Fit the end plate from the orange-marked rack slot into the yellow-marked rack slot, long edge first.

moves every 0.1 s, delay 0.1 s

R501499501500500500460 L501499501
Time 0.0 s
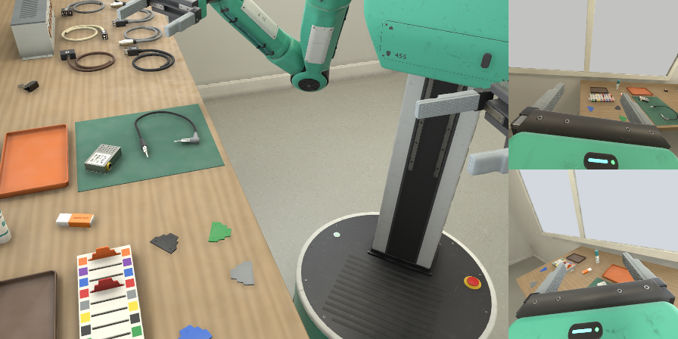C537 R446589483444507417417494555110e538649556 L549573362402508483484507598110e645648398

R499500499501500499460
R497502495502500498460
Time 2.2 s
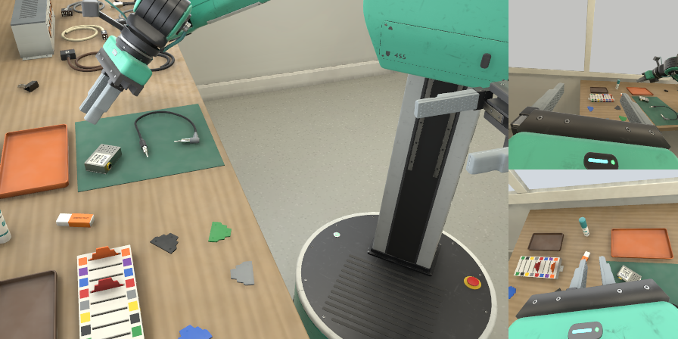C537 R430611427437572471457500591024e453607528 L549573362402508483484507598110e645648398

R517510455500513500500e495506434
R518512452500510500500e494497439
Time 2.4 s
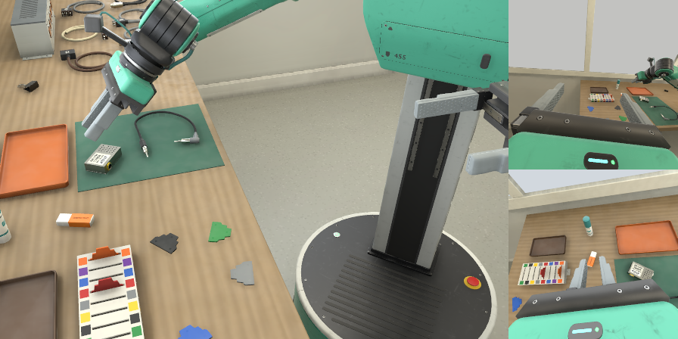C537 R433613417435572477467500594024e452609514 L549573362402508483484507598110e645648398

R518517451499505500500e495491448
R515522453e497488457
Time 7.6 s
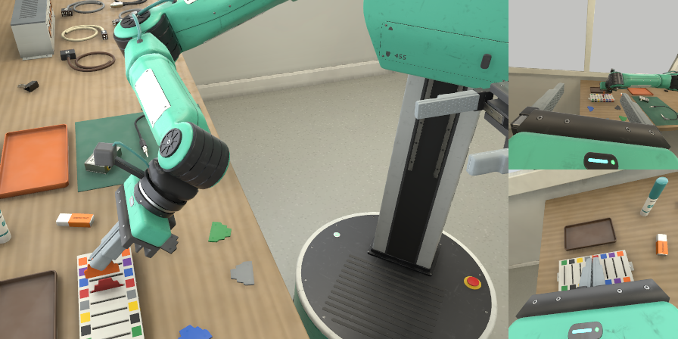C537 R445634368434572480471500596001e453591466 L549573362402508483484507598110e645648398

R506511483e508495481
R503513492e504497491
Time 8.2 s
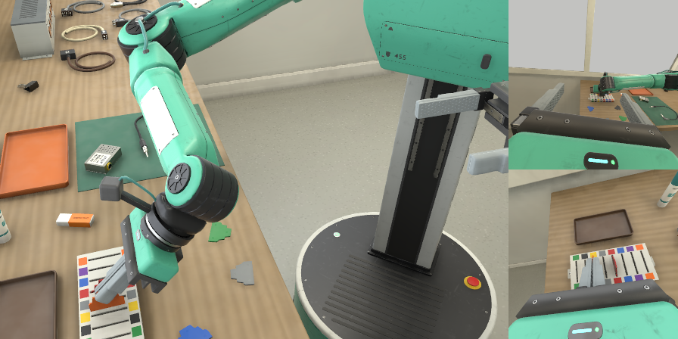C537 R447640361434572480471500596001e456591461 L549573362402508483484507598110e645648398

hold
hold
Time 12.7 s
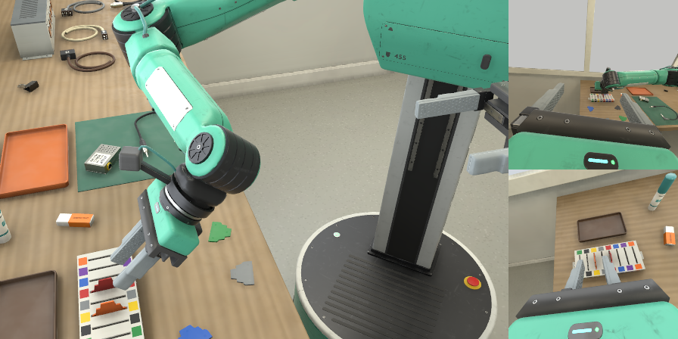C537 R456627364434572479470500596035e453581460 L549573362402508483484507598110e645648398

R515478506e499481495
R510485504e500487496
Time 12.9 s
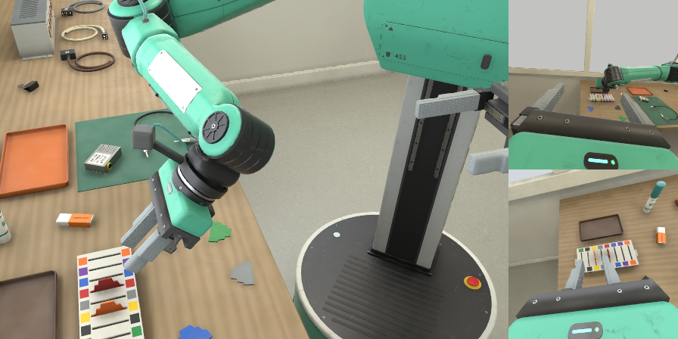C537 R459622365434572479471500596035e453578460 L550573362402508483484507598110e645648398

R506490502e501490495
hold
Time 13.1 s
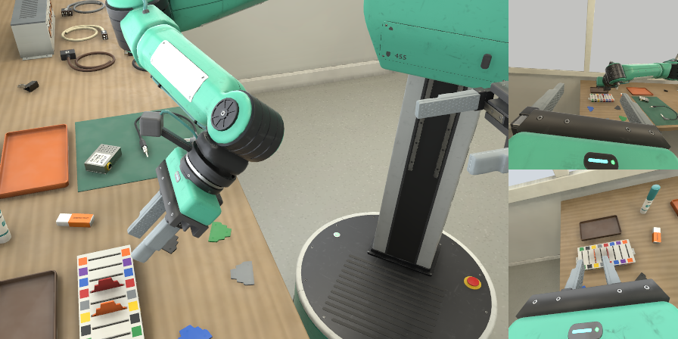C537 R461619366434572480471500596035e453574459 L549573362402508483484507598110e645648398

hold
R501499501
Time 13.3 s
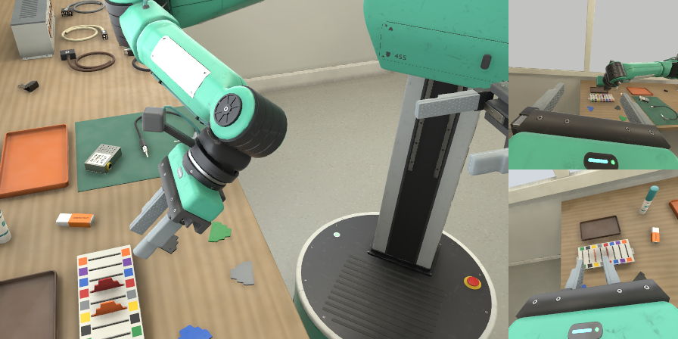C537 R462618366434572480471500596035e453574459 L549573362402508483484507598110e645648398

hold
hold
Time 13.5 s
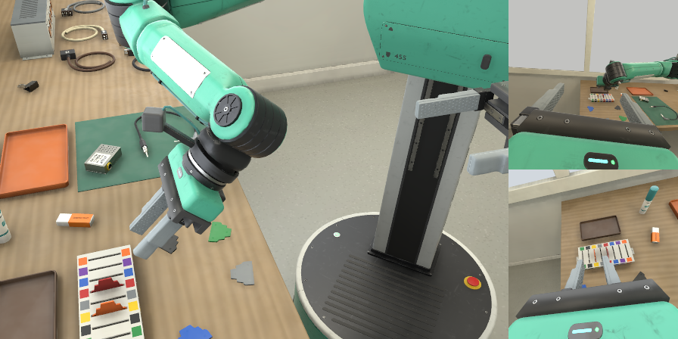C537 R462618366434572480471500596035e453574459 L549573362402508483484507598110e645648398

hold
hold
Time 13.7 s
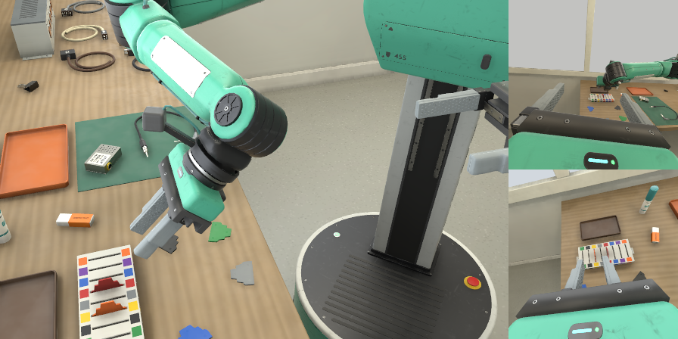C537 R462618366434572480471500596035e453574459 L549573362402508483484507598110e645648398

hold
hold
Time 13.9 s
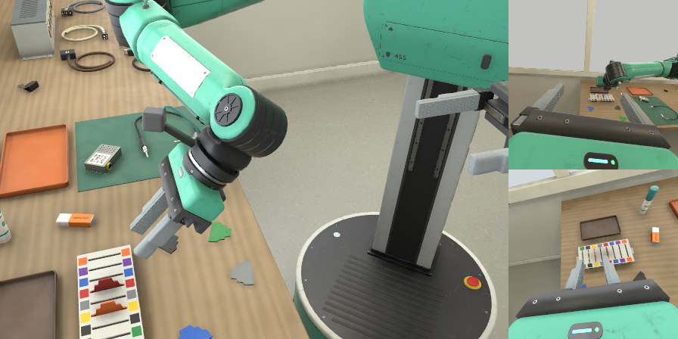C537 R462618366434572480471500596035e453574459 L549573362402508483484507598110e645648398

hold
hold
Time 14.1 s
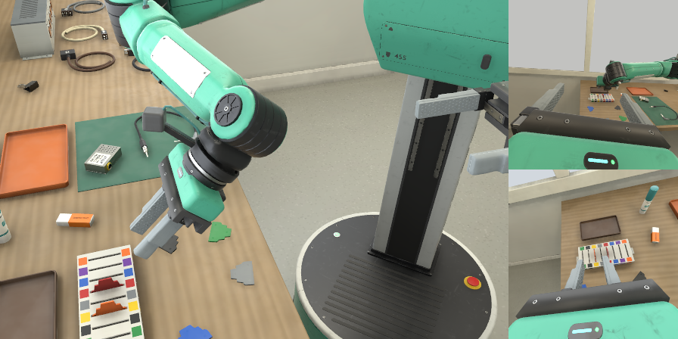C537 R462618366434572480471500596035e453574459 L549573362402508483484507598110e645648398

done
